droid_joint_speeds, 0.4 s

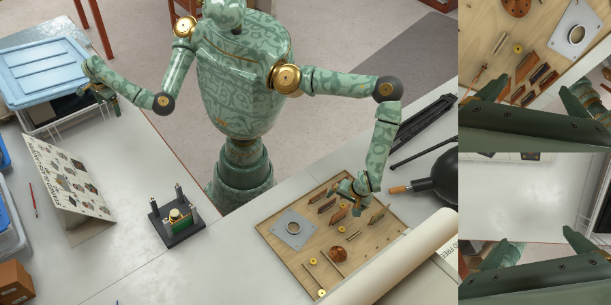R joints 63 -22 59 110 47 155 39, 408 -398 1041, 0 0 -100, 0 -100 0, 110. L joints 51 114 -97 102 -78 61 -33, 133 571 933, -8 -27 -96, 23 -94 24, 105. Torso joints 397. Base. Camera 958 755 2142, -48 -42 -77, -64 77 -2

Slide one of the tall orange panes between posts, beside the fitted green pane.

[0.00, 0.00, 0.00, 0.00, 0.00, 0.00, 0.00, 0.00, -0.08, 0.13, 0.06, 0.32, -0.38, -0.36, -0.06, 0.05, 0.000, 0.000, 0.000, 0.000]
